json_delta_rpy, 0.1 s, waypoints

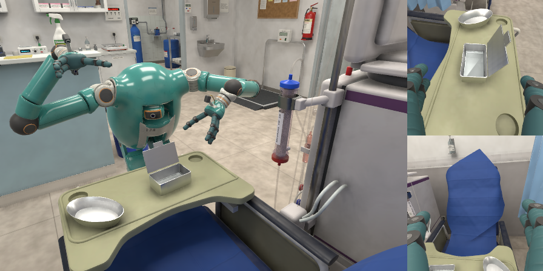R 431 -348 454, 99 11 -7, 11 -99 -2, 126, tips 0 -75 146, 12 74 147, -12 74 147. L 522 -2 183, 7 -78 -62, -100 -9 0, 126, tips 0 75 145, 12 -74 147, -12 -74 147. Camera 1307 -485 594, -76 50 -42, 55 84 -1

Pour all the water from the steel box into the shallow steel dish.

{"right": {"position": {"x": -0.2, "y": 0.0, "z": 0.6}}, "left": {"position": {"x": -0.6, "y": -0.8, "z": 0.7}, "rotation": {"roll": 0.0, "pitch": 0.0, "yaw": -0.1}}}
